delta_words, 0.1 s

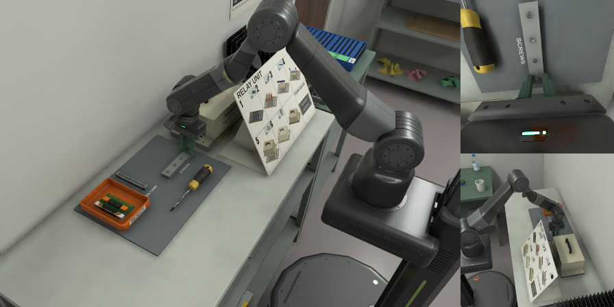R -95 901 993, -3 100 -6, -86 0 51, 20. Base. Camera 934, 4 68 74, 100 -5 0

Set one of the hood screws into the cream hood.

R right 0 close 20 B500500500
